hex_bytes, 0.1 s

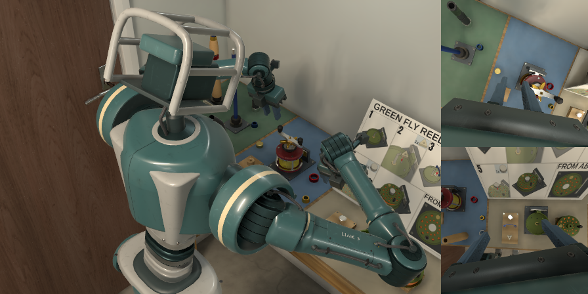R 280 1134 1148, 25 92 32, 83 -3 -56, 110. L 109 1170 1516, 20 96 17, 75 -4 -66, 31. Base. Camera 1336, -3 65 76, 100 4 0

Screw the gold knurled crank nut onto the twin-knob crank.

8008008008008008000117FD79288F8287AA5EEB85800800800
